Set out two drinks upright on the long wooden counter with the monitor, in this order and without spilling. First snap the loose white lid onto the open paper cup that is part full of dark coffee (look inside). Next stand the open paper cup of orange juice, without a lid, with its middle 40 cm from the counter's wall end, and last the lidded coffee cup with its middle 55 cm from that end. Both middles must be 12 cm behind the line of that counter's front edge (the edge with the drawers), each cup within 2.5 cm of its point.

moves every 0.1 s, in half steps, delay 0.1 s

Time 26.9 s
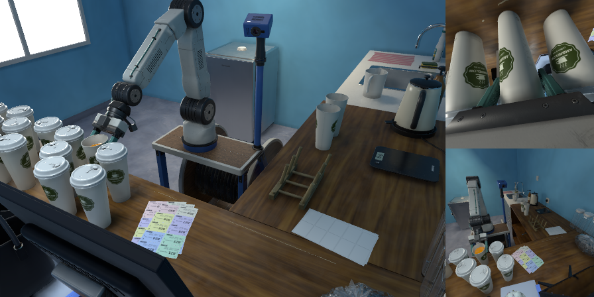C531 R391646485460564435585500448075

R500484500500500500497
R502470499
R502460499
R501460502
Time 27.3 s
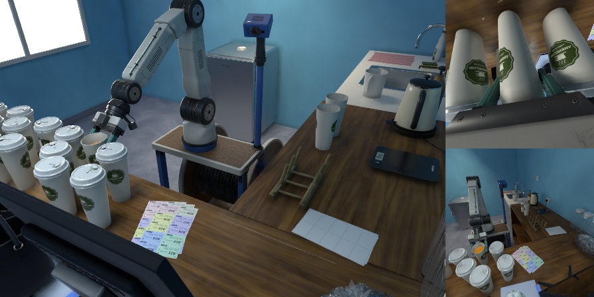C531 R391643485460565435585500448074

R501470502
R501482502
R500492500
hold
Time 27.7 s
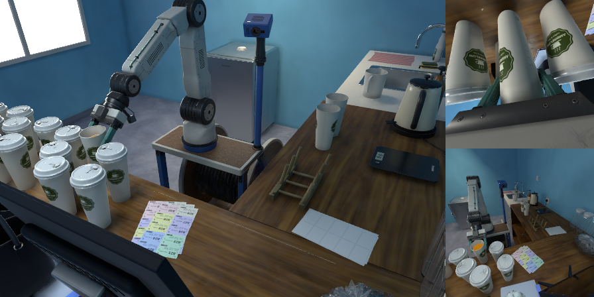C531 R391637486460565435585500448074

hold
R501480502
R500462500
R501438502
